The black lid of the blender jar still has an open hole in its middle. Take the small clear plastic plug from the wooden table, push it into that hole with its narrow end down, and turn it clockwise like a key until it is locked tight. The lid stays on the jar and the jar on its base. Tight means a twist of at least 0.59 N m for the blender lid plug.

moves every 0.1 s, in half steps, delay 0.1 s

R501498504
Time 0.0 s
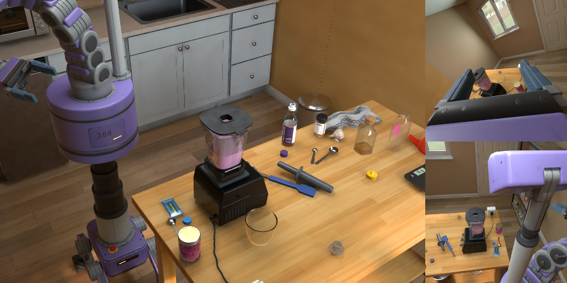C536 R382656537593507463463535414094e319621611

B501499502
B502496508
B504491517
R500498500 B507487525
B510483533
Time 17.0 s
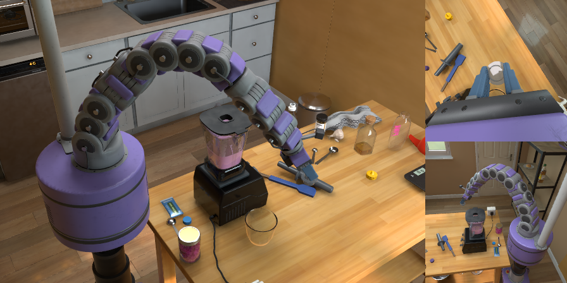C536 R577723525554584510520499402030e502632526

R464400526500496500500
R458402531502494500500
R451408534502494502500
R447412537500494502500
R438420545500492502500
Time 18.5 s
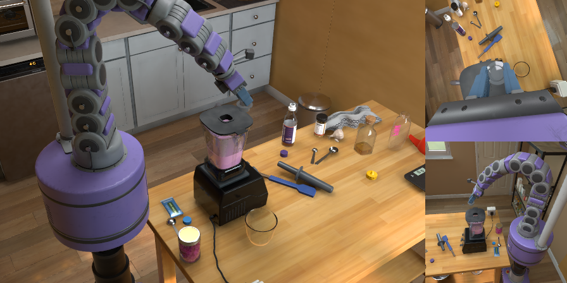C536 R525682562550583524545499411030e447595551

R447534537500488502500
R467536522500492500500
R479534509
R490520502
hold
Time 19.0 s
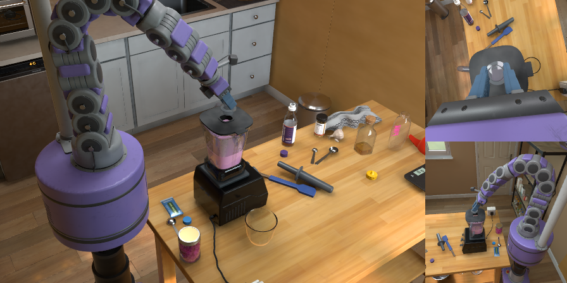C536 R515691570547584528552500414030e442597549

hold
hold
R498498498
hold
R497500496
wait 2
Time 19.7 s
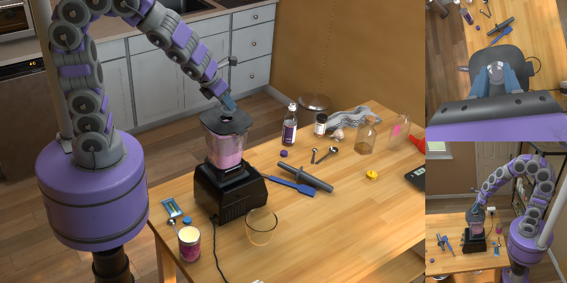C536 R514692570547584528552500414030e443598548

hold
hold
R494502499
R490506500
R492506499
R496506499
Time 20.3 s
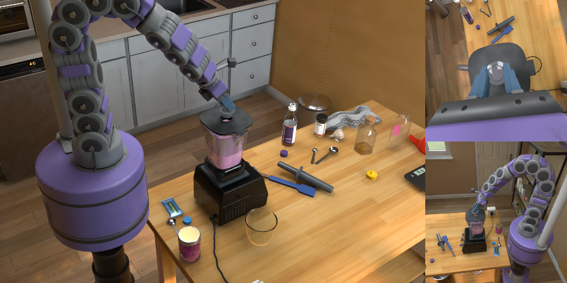C536 R513693570547584528552500414030e443598548

R498508498
R498510498
R498510498
R496512499
R496512499
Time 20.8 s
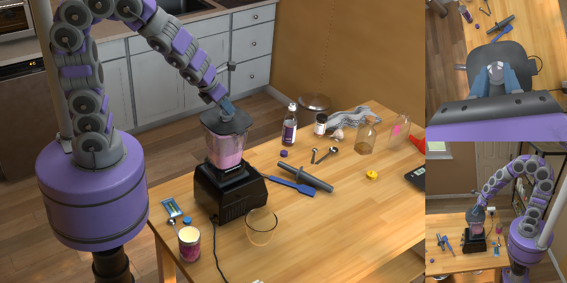C536 R514696570547584528552500414030e444599546

R498510498
R500508498
R498506498
R498504498
R498504498
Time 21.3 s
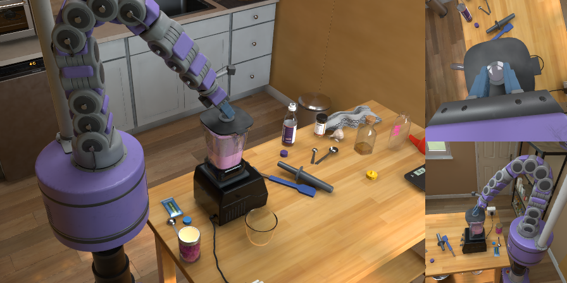C536 R513699570547584528552499414030e447601544

hold
hold
R498498498500500500512
hold
hold
hold
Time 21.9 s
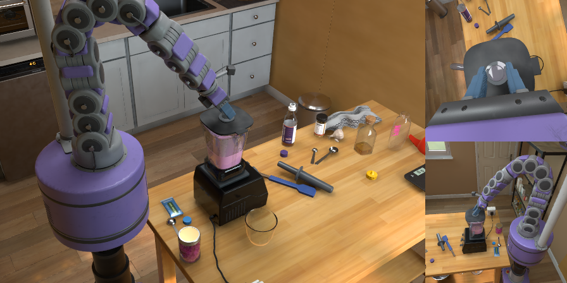C536 R513699570547584528552499414040e447601544

R498498498499500504500
R497500496494500511500
R497502496489500518500
R494500499487498522500
R494498499486498525500
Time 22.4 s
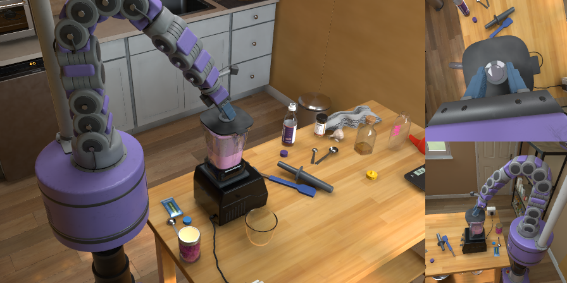C536 R513700569541588524551500414042e448600553

R495496497484500527500
R493502497484500529500
R495502497484500529500
R495502495486500527500
R495502493487500522500
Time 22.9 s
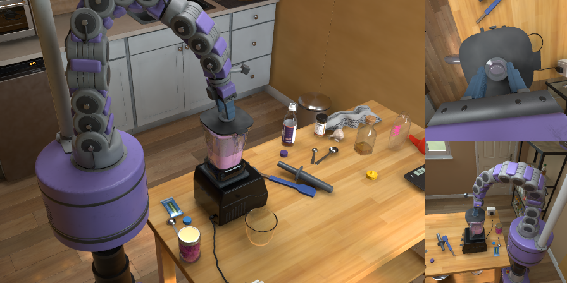C536 R512700570517598510552500415042e455604573

R495502495489500520500
R495504495493500517500
R497502496496474511500
R497500494499432504500
R497496496502402500500
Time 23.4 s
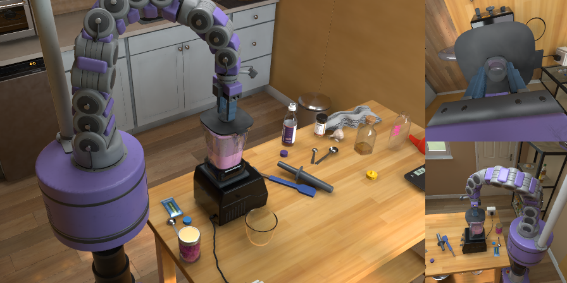C536 R512702569500600500558500419042e463608578

R498496498502392500500
R498498498502392500500
R497498496502392500500
R497498496502392500500
R498498498502392500500
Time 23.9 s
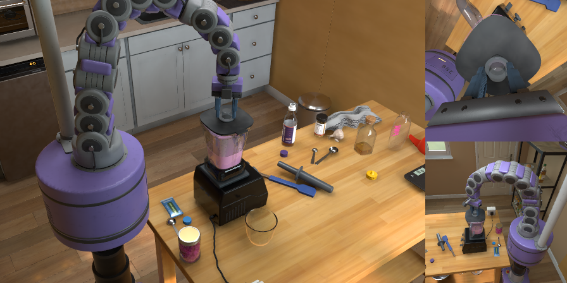C536 R512702569499600500600501492042e465604571

R500498498502392502500
R500496498502392502500
R498498498502416500500
R498502498500458498500
R498502498
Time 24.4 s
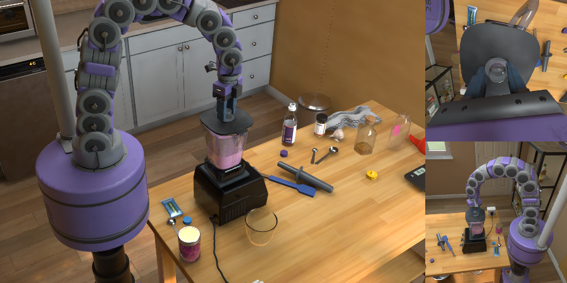C536 R512702569499600500556501583042e467601562

hold
hold
R500500500502502502492
R503500504
R504500501500502500463
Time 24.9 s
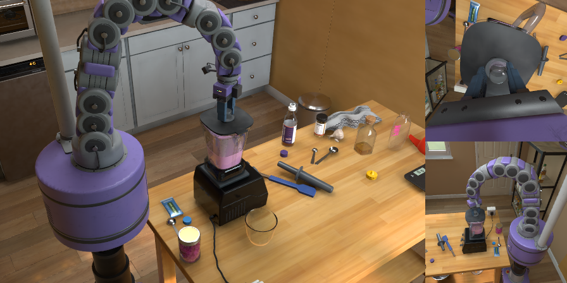C536 R512702569499600500552500585037e468602562

hold
hold
R502504500
R502510500
R502512500
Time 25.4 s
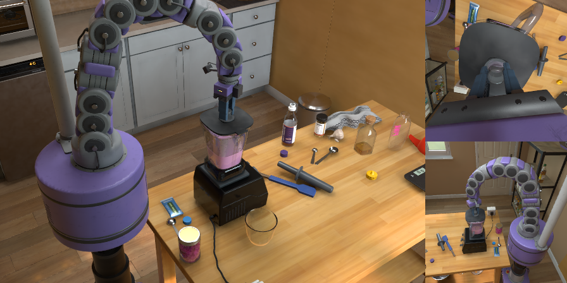C536 R512702569499600500552500585030e469602562

R502514500
hold
R502516500500514500500
R502516500498536500500
R502516500498558500500
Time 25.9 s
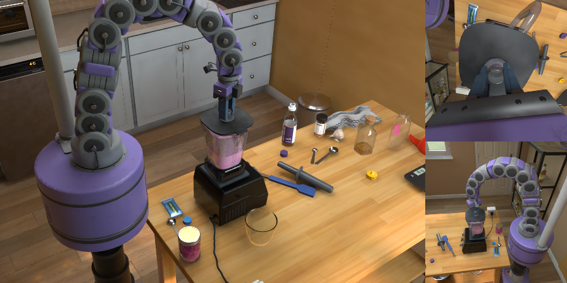C536 R512702569499600500558500581030e469602562

R502516500498574500500
R502516498496584501500
R500516498496588501500
R500516498496588501500
R500516498496588503500
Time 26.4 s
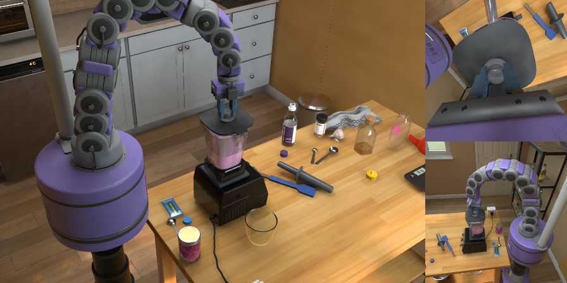C536 R512702569500600501597500524030e467603568

R500516498496586503500
R500518498496574503500
R500518498496560503500
R498518498496548503500
R498516498498536502500
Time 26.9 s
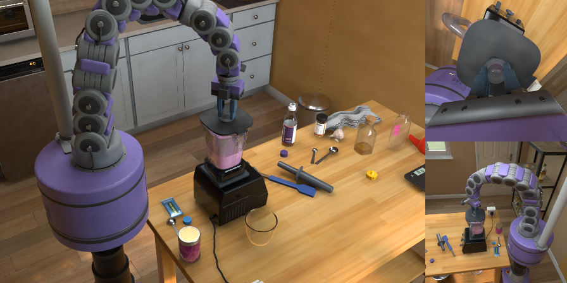C536 R512703569501600500594500465030e465606575

R498518498501526504500
R498518498501518504500
R498518500500514502500
R498518500500512502500
R498518500501512504500
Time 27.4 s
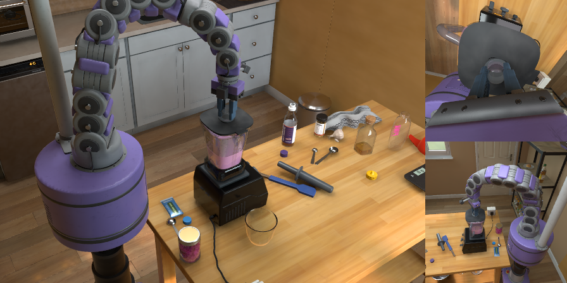C536 R513703569501600500586499449030e465607576

R498518498501512504500
R498518498501512504500
R498518498501512504500
R502498500500500500500
hold
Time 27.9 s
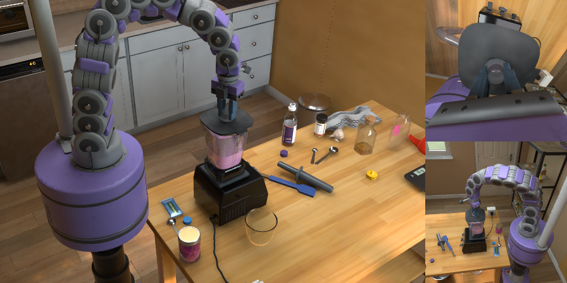C536 R513703569501600500584499445030e464607577

R500500498
hold
hold
hold
R499500496500500500510
R499502496
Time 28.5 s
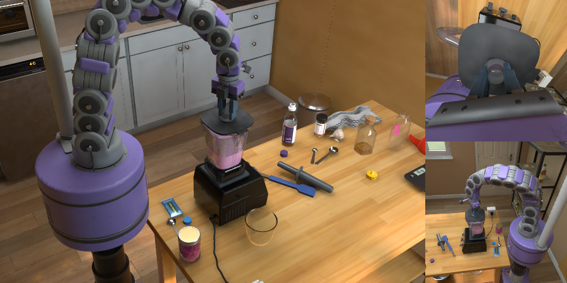C536 R513703570501600499584499446030e464607577

R497506496
R495508497
R496510499
R496514499
R496516499
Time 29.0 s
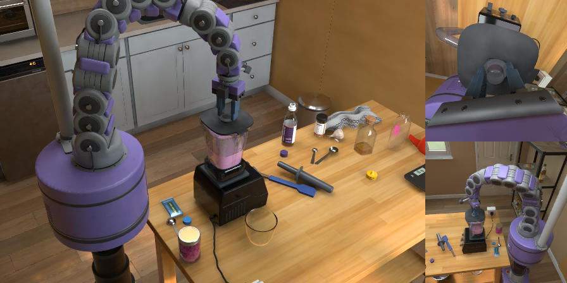C536 R513703569501600500584499446040e464607577

R498498498
hold
hold
hold
hold
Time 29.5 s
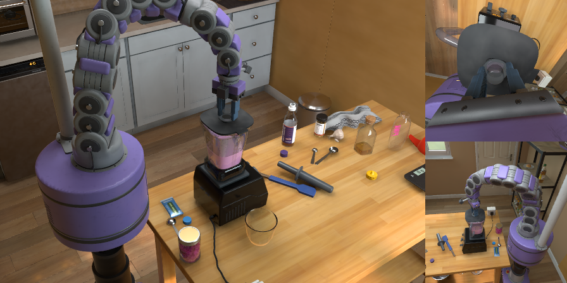C536 R513703569501600499584499446040e464607577

hold
R496498499
Re506492487
Re509488478
R497498496e510488476
Re509490478
Re509492478
